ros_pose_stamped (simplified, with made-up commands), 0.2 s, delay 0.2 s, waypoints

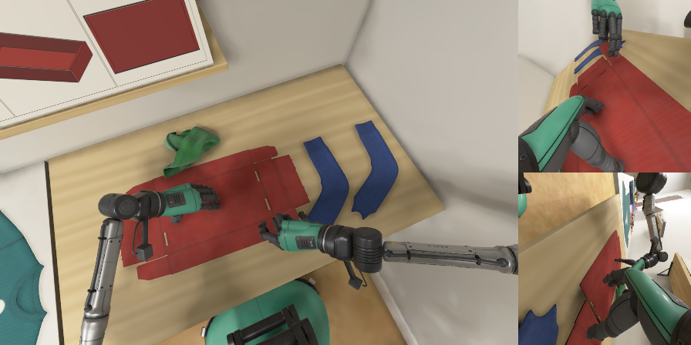R 385 -158 58, 67 -5 -74, 6 100 -2, 86, tips 15 -3 125, 24 98 126, 6 97 125, -10 40 66, -22 39 59. L 505 48 15, 2 -3 -100, 1 100 -3, 96, tips 16 11 122, 21 -106 124, 4 -106 126, -13 -107 122, -28 -104 102. Base. Camera 300 -54 676, 35 -14 -93, -38 -93 0
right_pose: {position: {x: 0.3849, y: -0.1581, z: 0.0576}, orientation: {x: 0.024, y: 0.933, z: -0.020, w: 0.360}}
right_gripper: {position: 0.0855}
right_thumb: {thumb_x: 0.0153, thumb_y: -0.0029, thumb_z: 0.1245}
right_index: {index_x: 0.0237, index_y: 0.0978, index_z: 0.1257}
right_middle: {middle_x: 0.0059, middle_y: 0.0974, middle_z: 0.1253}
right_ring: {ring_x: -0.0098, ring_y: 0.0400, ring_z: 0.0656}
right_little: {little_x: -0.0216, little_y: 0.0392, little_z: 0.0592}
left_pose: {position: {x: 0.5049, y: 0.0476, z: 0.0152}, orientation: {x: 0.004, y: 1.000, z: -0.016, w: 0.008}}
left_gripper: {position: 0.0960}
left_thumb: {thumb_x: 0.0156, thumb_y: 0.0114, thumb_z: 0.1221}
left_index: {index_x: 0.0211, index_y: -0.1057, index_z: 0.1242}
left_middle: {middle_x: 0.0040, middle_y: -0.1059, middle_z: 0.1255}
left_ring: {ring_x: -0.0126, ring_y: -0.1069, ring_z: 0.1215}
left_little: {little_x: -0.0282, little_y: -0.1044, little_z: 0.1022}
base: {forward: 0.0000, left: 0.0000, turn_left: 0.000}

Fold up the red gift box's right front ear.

right_pose: {position: {x: 0.3879, y: -0.1507, z: 0.0576}, orientation: {x: 0.022, y: 0.934, z: -0.018, w: 0.357}}
right_gripper: {position: 0.0736}
right_thumb: {thumb_x: 0.0153, thumb_y: 0.0032, thumb_z: 0.1246}
right_index: {index_x: 0.0236, index_y: 0.0923, index_z: 0.1259}
right_middle: {middle_x: 0.0059, middle_y: 0.0891, middle_z: 0.1253}
right_ring: {ring_x: -0.0099, ring_y: 0.0400, ring_z: 0.0661}
right_little: {little_x: -0.0214, little_y: 0.0392, little_z: 0.0593}
left_pose: {position: {x: 0.5021, y: 0.0507, z: -0.0031}, orientation: {x: -0.001, y: 1.000, z: 0.000, w: -0.005}}
left_gripper: {position: 0.0869}
left_thumb: {thumb_x: 0.0172, thumb_y: 0.0085, thumb_z: 0.1232}
left_middle: {middle_x: 0.0041, middle_y: -0.0989, middle_z: 0.1275}
base: {forward: 0.0000, left: -0.0003, turn_left: 0.000}
